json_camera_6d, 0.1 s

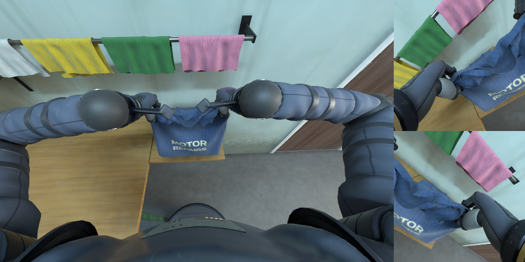R 82 -64 466, -3 44 90, -15 -89 43, 3, tips 17 39 124, 21 57 126, 4 57 125, -12 51 122, -28 52 109. L -141 -44 452, 0 44 90, -5 90 -44, 3, tips 16 -44 121, 21 -61 124, 4 -61 124, -12 -58 121, -27 -60 109. Base. Head -3 54. Camera 1454, 0 -58 -81
{"right": {"position": [0.082, -0.064, 0.466], "rotation": [-0.988, 0.124, -0.089, -0.150, -0.889, 0.432], "gripper": 0.003, "thumb": [0.017, 0.039, 0.124], "index": [0.021, 0.057, 0.126], "middle": [0.004, 0.057, 0.125], "ring": [-0.012, 0.051, 0.122], "little": [-0.028, 0.052, 0.109]}, "left": {"position": [-0.141, -0.044, 0.452], "rotation": [0.999, 0.040, -0.022, -0.046, 0.898, -0.437], "gripper": 0.003, "thumb": [0.016, -0.044, 0.121], "index": [0.021, -0.061, 0.124], "middle": [0.004, -0.061, 0.124], "ring": [-0.012, -0.058, 0.121], "little": [-0.027, -0.060, 0.109]}, "base": [0.000, 0.000, 0.000], "head": [-0.049, 0.951]}

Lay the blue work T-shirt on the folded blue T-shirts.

{"right": {"position": [0.081, -0.069, 0.479], "rotation": [-0.988, 0.122, -0.090, -0.149, -0.894, 0.423], "gripper": 0.000, "thumb": [0.018, 0.059, 0.116], "index": [0.020, 0.044, 0.121], "middle": [0.004, 0.052, 0.123], "ring": [-0.012, 0.051, 0.121], "little": [-0.028, 0.053, 0.109]}, "left": {"position": [-0.142, -0.052, 0.465], "rotation": [0.999, 0.034, -0.029, -0.043, 0.903, -0.428], "gripper": 0.000, "thumb": [0.018, -0.054, 0.117], "index": [0.020, -0.052, 0.121], "middle": [0.004, -0.059, 0.123], "ring": [-0.012, -0.058, 0.121], "little": [-0.027, -0.060, 0.109]}, "base": [0.000, 0.000, 0.000], "head": [-0.048, 0.951]}
